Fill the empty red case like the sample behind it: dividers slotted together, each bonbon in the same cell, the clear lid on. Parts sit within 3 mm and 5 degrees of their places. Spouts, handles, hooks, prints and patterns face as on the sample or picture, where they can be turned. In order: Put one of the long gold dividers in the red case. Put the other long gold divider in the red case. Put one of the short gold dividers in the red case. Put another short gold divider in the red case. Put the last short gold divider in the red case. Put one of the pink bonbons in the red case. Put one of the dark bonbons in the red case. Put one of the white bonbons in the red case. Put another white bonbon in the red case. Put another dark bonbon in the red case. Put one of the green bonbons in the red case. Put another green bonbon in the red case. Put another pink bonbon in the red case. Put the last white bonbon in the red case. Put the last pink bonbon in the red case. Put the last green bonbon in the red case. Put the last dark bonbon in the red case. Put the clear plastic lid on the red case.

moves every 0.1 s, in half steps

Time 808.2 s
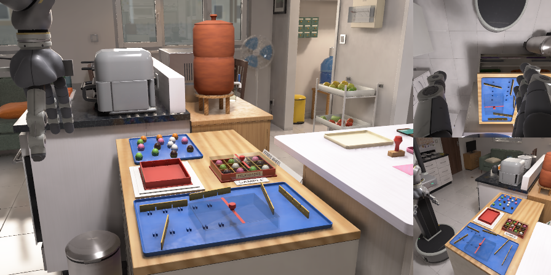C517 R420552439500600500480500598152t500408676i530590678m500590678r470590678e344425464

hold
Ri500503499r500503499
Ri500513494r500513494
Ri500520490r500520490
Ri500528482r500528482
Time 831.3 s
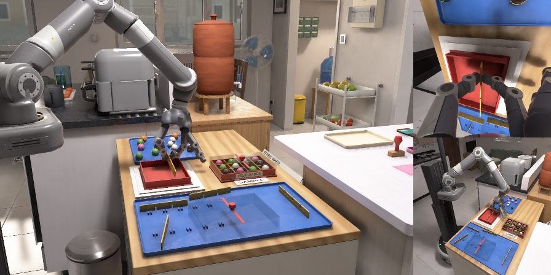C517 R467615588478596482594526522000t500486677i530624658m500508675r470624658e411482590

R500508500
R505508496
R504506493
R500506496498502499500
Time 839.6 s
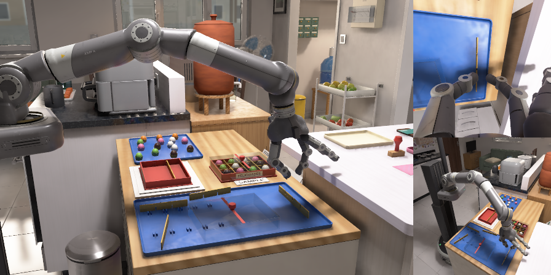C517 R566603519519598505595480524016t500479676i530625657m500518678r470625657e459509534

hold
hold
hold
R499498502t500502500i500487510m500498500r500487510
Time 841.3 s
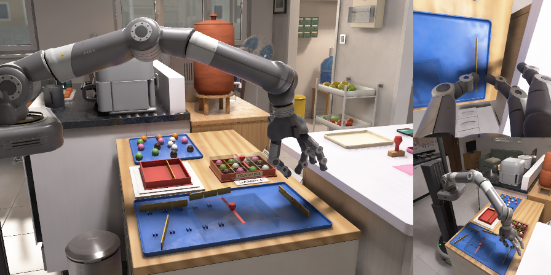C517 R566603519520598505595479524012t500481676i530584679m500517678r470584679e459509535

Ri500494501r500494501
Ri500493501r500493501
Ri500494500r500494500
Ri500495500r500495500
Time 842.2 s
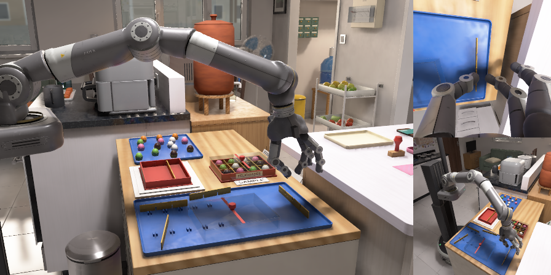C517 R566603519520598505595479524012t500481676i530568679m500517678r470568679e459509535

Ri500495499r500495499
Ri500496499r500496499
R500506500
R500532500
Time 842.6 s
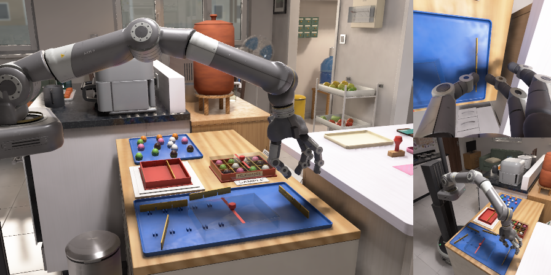C517 R566604519520598505595479524012t500481676i530563678m500517678r470563678e459509535

R498562499
R500578500
R500576500
R500556500
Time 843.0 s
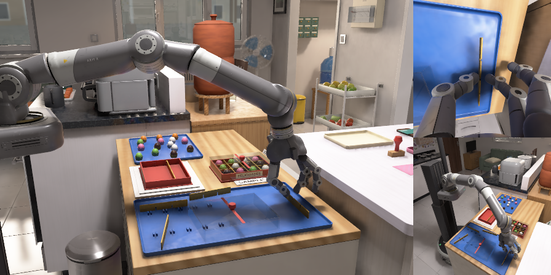C517 R565618519519598505595480524012t500481676i530563678m500517678r470563678e461517534

R500536500
R500516500
hold
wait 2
Rt500509499m500491497
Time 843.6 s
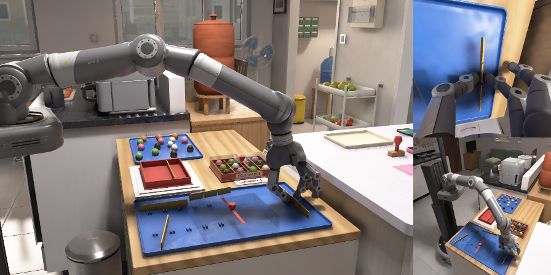C517 R566623519520598505595479524012t500481676i530563678m500516678r470563678e461520533

hold
Rt500507499m500491497
Rm500492498
Rt500505499
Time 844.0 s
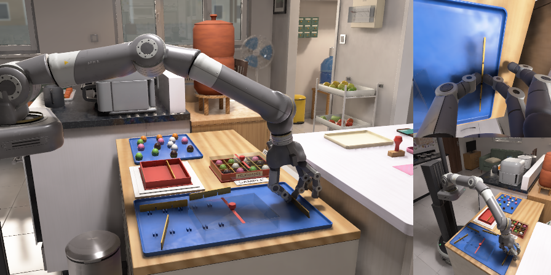C517 R566623519520598505595479524000t500487675i530563678m500510676r470563678e461520533

Rt500507498m500492497
Rt500509497m500490495
Rt500510497
hold
Rt500510496
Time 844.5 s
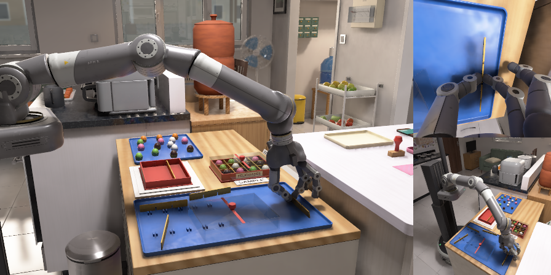C517 R566623519520598505595479524000t500489676i530563678m500510676r470563678e461520533

hold
hold
R486474506
R467450517
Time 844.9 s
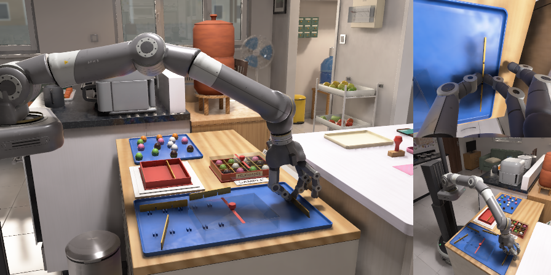C517 R564622519520598505595480524000t500490675i530563678m500511676r470563678e461517534

R441446533498498504500e469414547
R417464543497500510500e462420557
R408478547498500513500e458426555
R404484547498500513500
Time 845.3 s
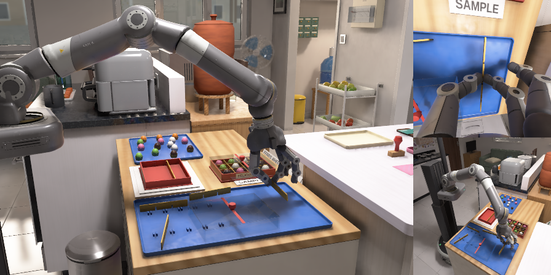C517 R548613528516599505595484525000t500490675i530563678m500511676r470563678e453498545

R402488546496500512500
R403492549498500513500
R403496549498500513500
R403498549497500514500
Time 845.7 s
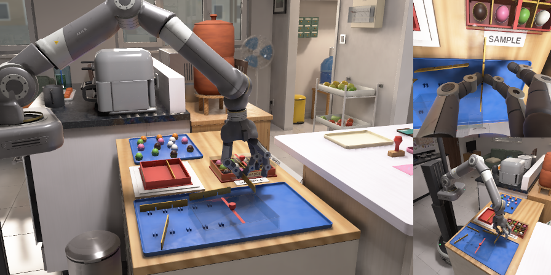C517 R527611538509600503596491525000t500490675i530563678m500511676r470563678e442485554

R402498551497500514500
R402500551498500513500
R403500549498500513500e452472541
R403500549498500513500e452476541
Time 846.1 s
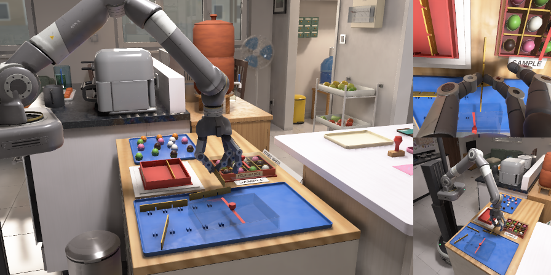C517 R505611549500600502597499525000t500490675i530563678m500511676r470563678e432477562

R405500550496500512500e454474533
R405502550495500513500e454476528
R403502549498500513500e455480526
R403502549498500513500
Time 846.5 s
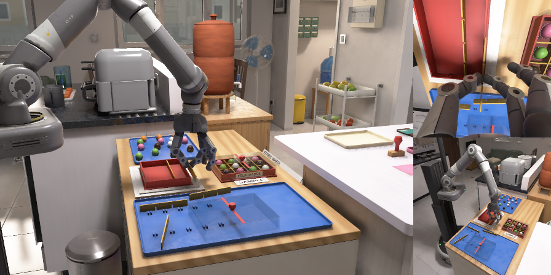C517 R486611558493600500597507525000t500490675i530563678m500511676r470563678e421471568

R406502548498500513500
R406504548498500513500
R415508544497500510500
R427510537499500506500
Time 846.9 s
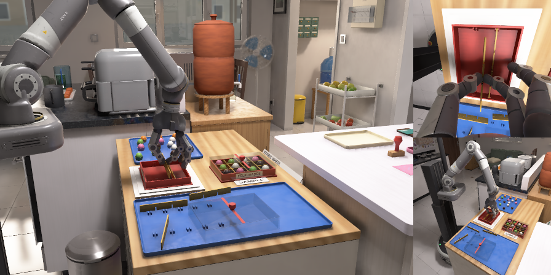C517 R465611569485599499596515525000t500490675i530563678m500511676r470563678e411467573

R458506521
hold
R501500498
hold
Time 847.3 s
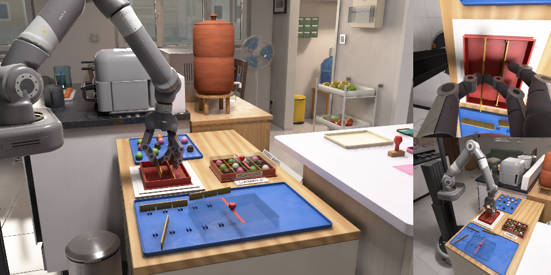C517 R458613572483599498595516525000t500490675i530563678m500511676r470563678e409466574

R500500500t500500499i500507500m500491497r500507500
Rt500499499i500505500m500490496r500505500
Rt500499498i500511498r500511498
Rt500502497i500511498m500490495r500511498
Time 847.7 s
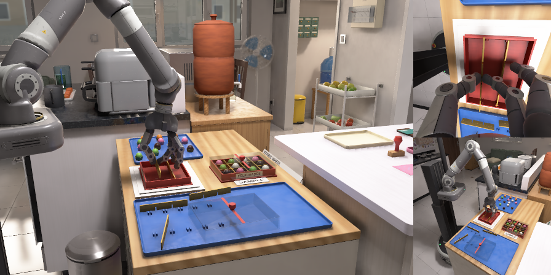C517 R458613572483599498595517525000t500486676i530568678m500509676r470568678e409466574

Rt500505497i500511498r500511498
Rt500508497i500511497m500490495r500511497
Rt500511498i500511497r500511497
Rt500509499i500511497r500511497
